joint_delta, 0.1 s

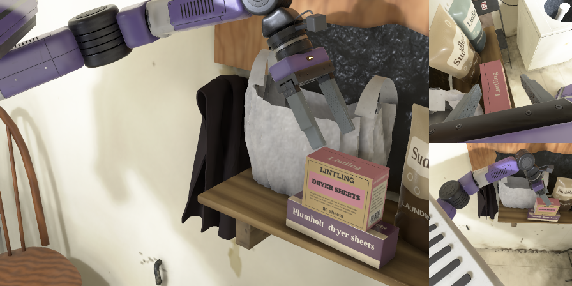R joints 63 107 82 54 71 72 17, 201 -748 213, -42 -40 -81, -68 73 0, 82. Torso joints 567. Camera -670 -472 570, 92 -8 -39, -8 -100 2

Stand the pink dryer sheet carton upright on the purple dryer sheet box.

R470523492586495494435500
